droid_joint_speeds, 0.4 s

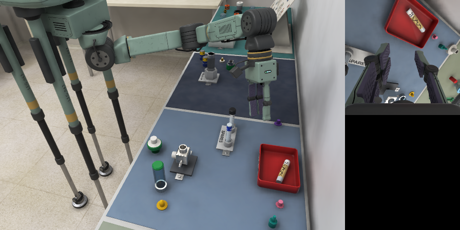R joints -35 93 65 77 89 93 99, 860 -87 164, 22 -29 -93, 58 -73 37, 42. Torso joints 618. Camera 923 -732 654, -38 68 -62, 90 43 -7

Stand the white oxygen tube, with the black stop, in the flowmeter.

[-0.17, 0.01, -0.03, 0.34, 0.02, 0.17, 0.52, 0.65, 0.003]
